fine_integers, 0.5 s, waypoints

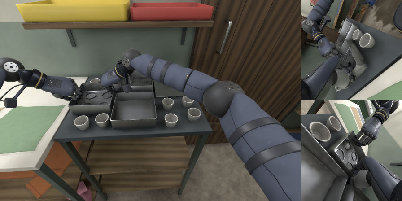R 647 172 44, 42 3 -91, -6 100 0, 0, tips 15 38 124, 22 50 126, 5 51 125, -12 51 122, -28 49 109. L 584 333 44, 42 2 -91, -6 100 0, 0, tips 16 -41 124, 25 -52 125, 3 -53 125, -12 -54 122, -27 -49 109. Base. Head 0 40. Camera 136 0 418, 77 0 -64, 0 -100 0
64714,17231,4444,-806,27029,211,0,1537,3848,12386,2211,5014,12564,454,5075,12491,-1244,5072,12208,-2774,4905,10937,58399,33334,4407,-758,27065,180,0,1591,-4088,12372,2539,-5248,12521,257,-5318,12527,-1218,-5359,12153,-2739,-4925,10945,0,0,0,-7,6968

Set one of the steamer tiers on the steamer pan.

64711,17156,7406,-769,27027,209,0,1880,7063,10776,1899,3053,11588,515,4189,12016,-1163,4557,11988,-2776,4937,10940,58382,33393,7357,-814,27056,188,0,1925,-7101,10731,1982,-3571,11678,489,-4305,11942,-1163,-4916,11974,-2732,-4921,10945,14,-1,-1,13,6969
